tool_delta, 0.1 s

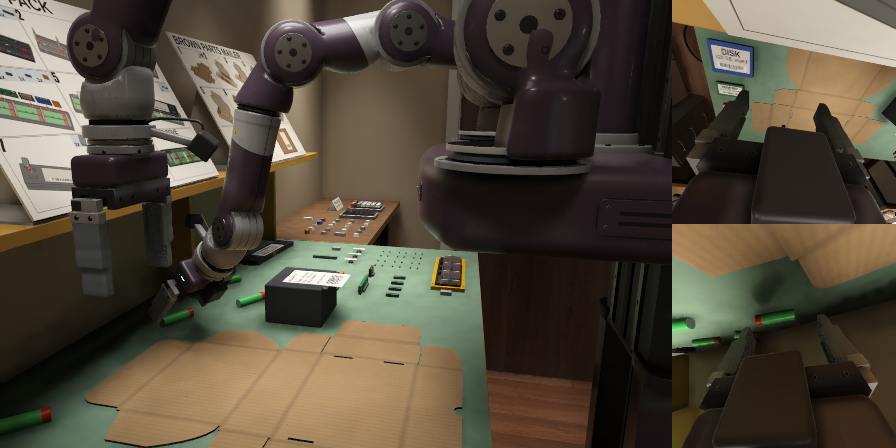R -276 338 882, -56 72 41, -59 0 -80, 90. L -218 164 536, 0 100 0, 25 0 97, 94. Base. Camera 384, 0 21 98, 100 -1 0

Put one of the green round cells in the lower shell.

R497483504500503501500 L500500500500500500500 B500500500
